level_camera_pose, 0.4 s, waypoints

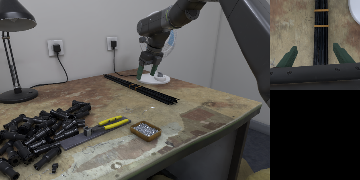R 55 246 918, -23 95 23, 71 0 70, 88. Camera 347, 0 33 94, 100 -1 0
R514562480477595523571500570088

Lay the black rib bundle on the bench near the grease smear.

R512565490478594526576500564088
